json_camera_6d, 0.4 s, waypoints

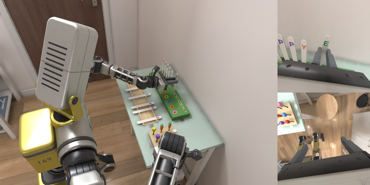R 86 283 680, -1 69 72, 37 67 -64, 110. L 215 -73 1201, 94 -8 34, 30 68 -66, 17. Base. Camera 947, 1 -69 -72
{"right": {"position": [0.086, 0.283, 0.680], "rotation": [0.931, -0.259, 0.258, 0.365, 0.673, -0.643], "gripper": 0.110}, "left": {"position": [0.215, -0.073, 1.201], "rotation": [0.175, -0.725, -0.666, 0.302, 0.684, -0.664], "gripper": 0.017}, "base": [0.000, 0.000, 0.000]}

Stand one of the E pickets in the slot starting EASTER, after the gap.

{"right": {"position": [0.086, 0.283, 0.680], "rotation": [0.931, -0.259, 0.258, 0.365, 0.673, -0.643], "gripper": 0.110}, "left": {"position": [0.214, -0.067, 1.208], "rotation": [0.176, -0.725, -0.666, 0.302, 0.684, -0.664], "gripper": 0.000}, "base": [0.000, 0.000, 0.000]}
